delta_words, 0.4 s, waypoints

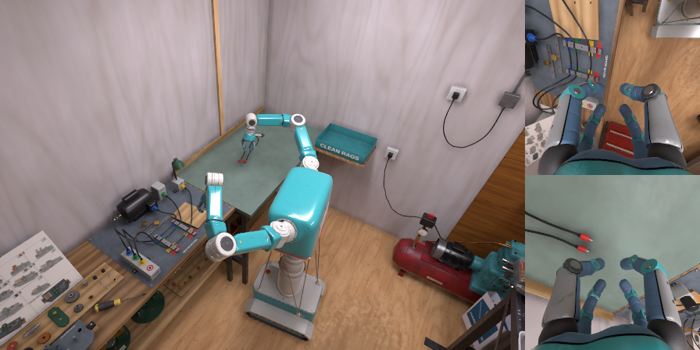R -55 1181 1639, -10 99 -4, -58 -10 -81, 34, tips 0 -24 123, 24 0 123, 0 24 123, -23 0 123. L -223 1074 978, -23 97 9, 90 18 40, 33, tips 0 23 124, 24 0 123, 0 -24 123, -24 0 124. Base. Camera 2226, 2 65 76, 100 -4 0

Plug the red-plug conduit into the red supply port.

R left 11 down 30 away 32 tipaway 1 ccw 33 close 1i500500500m500500500r500500500 L right 0 open 1t500500500i500500500m500499500r500500500 B500500500
